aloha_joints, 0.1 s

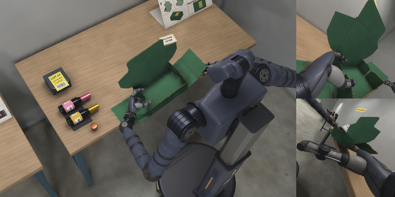R joints -41 55 13 115 115 -45 -83, 326 -284 830, 20 35 -91, 44 80 40, 96, tips 122 2 32, 26 144 95, 6 153 103, -18 145 97, -39 125 83. L joints -8 29 -10 94 125 -46 -22, 438 129 866, -5 -99 -10, -99 6 -14, 66, tips 24 -6 124, 24 -86 125, 8 -89 125, -10 -41 65, -21 -39 59. Torso joints 714. Base. Camera -336 769 2502, 39 -34 -86, -60 -80 4
[-0.143, 0.501, -0.179, 1.647, 2.189, -0.796, -0.390, 0.68, 0.024, -0.006, 0.124, 0.024, -0.086, 0.125, 0.008, -0.089, 0.125, -0.010, -0.041, 0.065, -0.021, -0.039, 0.059, -0.707, 0.956, 0.226, 2.004, 2.008, -0.794, -1.450, 1.00, 0.122, 0.002, 0.032, 0.026, 0.144, 0.095, 0.006, 0.153, 0.103, -0.018, 0.145, 0.097, -0.039, 0.125, 0.083, 0.714, 0.000, 0.000, 0.000]

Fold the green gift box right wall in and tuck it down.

[-0.142, 0.490, -0.181, 1.634, 2.188, -0.801, -0.404, 0.65, 0.015, -0.009, 0.125, 0.024, -0.086, 0.125, 0.006, -0.086, 0.125, -0.010, -0.041, 0.065, -0.021, -0.039, 0.059, -0.589, 1.017, 0.145, 1.974, 2.058, -0.864, -1.464, 1.00, 0.122, 0.001, 0.032, 0.029, 0.146, 0.092, 0.005, 0.153, 0.102, -0.018, 0.148, 0.093, -0.039, 0.125, 0.083, 0.713, 0.000, 0.000, 0.000]
